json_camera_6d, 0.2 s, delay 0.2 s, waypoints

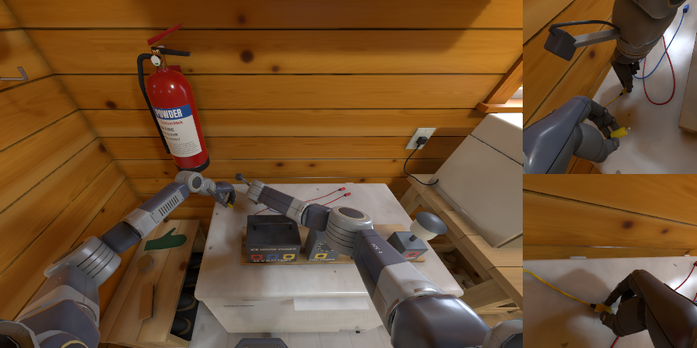R -14 127 852, -27 64 73, 59 -49 64, 1, tips 15 35 124, 16 58 125, 6 44 69, -10 40 61, -21 39 55. L -144 127 784, 5 76 65, -62 53 -58, 6, tips 15 -35 124, 25 -57 126, 5 -56 124, -10 -43 55, -22 -42 51. Base. Head 0 42. Camera 689, 0 -74 -67
{"right": {"position": [-0.014, 0.127, 0.852], "rotation": [-0.765, -0.597, 0.243, 0.587, -0.490, 0.644], "gripper": 0.001, "thumb": [0.015, 0.035, 0.124], "index": [0.016, 0.058, 0.125], "middle": [0.006, 0.044, 0.069], "ring": [-0.010, 0.040, 0.061], "little": [-0.021, 0.039, 0.055]}, "left": {"position": [-0.144, 0.127, 0.784], "rotation": [0.787, 0.370, -0.494, -0.615, 0.532, -0.582], "gripper": 0.006, "thumb": [0.015, -0.035, 0.124], "index": [0.025, -0.057, 0.126], "middle": [0.005, -0.056, 0.124], "ring": [-0.010, -0.043, 0.055], "little": [-0.022, -0.042, 0.051]}, "base": [0.000, 0.000, 0.000], "head": [-0.002, 0.733]}

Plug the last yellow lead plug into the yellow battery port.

{"right": {"position": [-0.014, 0.112, 0.832], "rotation": [-0.765, -0.597, 0.243, 0.587, -0.490, 0.645], "gripper": 0.000, "thumb": [0.016, 0.043, 0.122], "index": [0.017, 0.051, 0.123], "middle": [0.006, 0.044, 0.064], "ring": [-0.010, 0.040, 0.058], "little": [-0.021, 0.040, 0.053]}, "left": {"position": [-0.146, 0.110, 0.766], "rotation": [0.799, 0.354, -0.486, -0.600, 0.534, -0.597], "gripper": 0.000, "thumb": [0.018, -0.063, 0.112], "index": [0.021, -0.042, 0.119], "middle": [0.005, -0.045, 0.118], "ring": [-0.010, -0.043, 0.056], "little": [-0.021, -0.041, 0.052]}, "base": [0.000, 0.000, 0.000], "head": [0.000, 0.732]}
